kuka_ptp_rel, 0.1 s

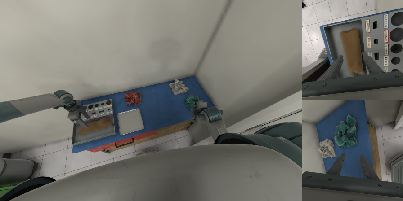R joints -23 20 8 133 10 -80 -66, 405 -386 901, 51 -13 -85, -81 25 -53, 54. L joints 70 55 -108 97 81 -64 -42, 487 381 871, -18 -1 -98, 98 6 -18, 70. Torso joints 900. Base. Head -12 58. Camera 121 -13 1611, 52 -11 -85, -21 -98 0

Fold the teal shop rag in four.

R: PTP_REL {A1 2.70, A2 -0.02, A3 0.18, A4 -0.79, A5 -0.02, A6 -4.13, A7 1.33}
R: GRIP(50.5)
